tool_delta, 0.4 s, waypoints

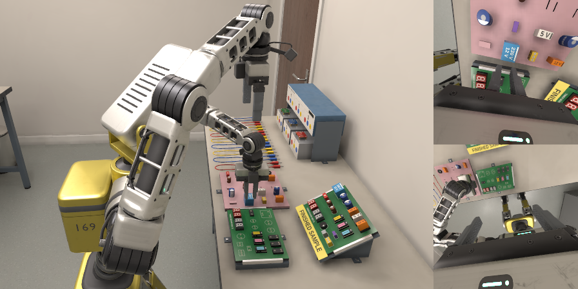R 90 317 822, 0 100 0, 12 0 -99, 110. L 127 734 1035, 0 100 0, 100 0 7, 19. Base. Camera 793, 0 46 89, 100 -1 0

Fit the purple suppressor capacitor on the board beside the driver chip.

R500500500500500500500 L576500510500501500500
